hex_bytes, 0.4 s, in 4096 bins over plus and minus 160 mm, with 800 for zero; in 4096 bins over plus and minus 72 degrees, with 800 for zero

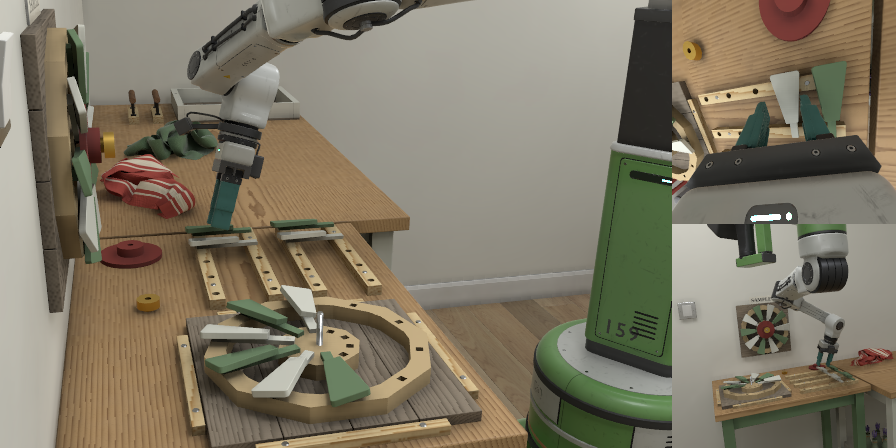R -176 421 1198, -21 93 -29, -26 24 94, 44. Base. Camera 483, 1 33 94, 100 -2 0

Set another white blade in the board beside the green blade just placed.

7A982B91D806803800876800800800
